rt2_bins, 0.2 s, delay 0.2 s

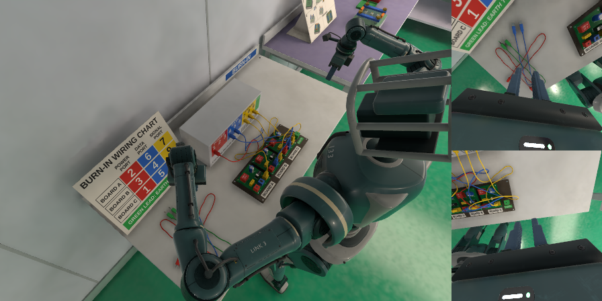R 377 -367 339, 9 2 -100, 28 -96 1, 22. L 382 375 272, 7 -5 -100, -64 -77 -1, 22. Base. Camera 18 552 1055, 42 -38 -82, -67 -74 1

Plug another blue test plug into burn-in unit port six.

0 128 128 128 128 128 128 204 128 128 128 128 128 128 203 128 127 129
